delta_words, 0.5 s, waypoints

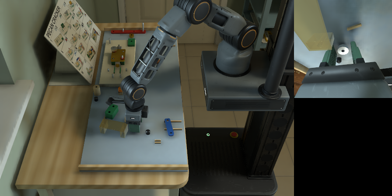R -64 995 876, 0 100 0, 16 0 99, 42. Base. Camera 1025, -2 70 72, 100 2 0

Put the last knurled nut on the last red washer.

R down 2 tipaway 0 close 40 B500500500
